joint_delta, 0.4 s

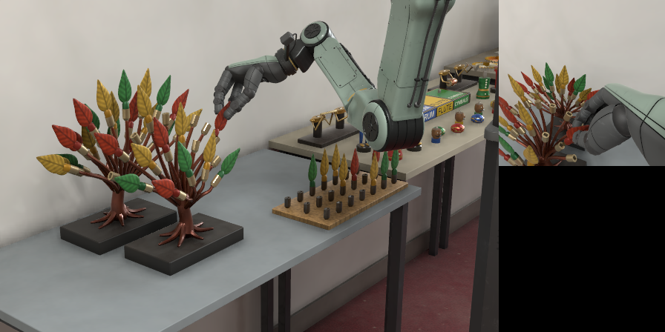R joints 40 8 107 52 -87 -7, 565 -131 287, 19 63 -75, 98 -17 10, 0, tips 20 45 148, 30 65 150, 8 64 149, -14 52 67. Torso joints 751. Camera -335 1429 780, 45 -83 -33, -88 -47 -1

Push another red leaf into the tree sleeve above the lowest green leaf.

R494493493504513489500t500508498i499496499m500496498r500500500
